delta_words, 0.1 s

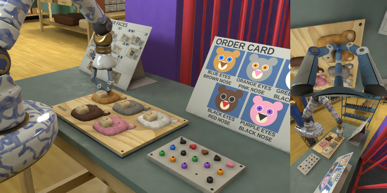R -157 437 1137, 0 100 0, 99 0 12, 14, tips 0 -14 146, 13 8 146, -13 8 147. Base. Camera 488, 0 38 92, 100 0 0

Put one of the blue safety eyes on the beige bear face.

R open 3t500498500i501500500m499500500 B500500500
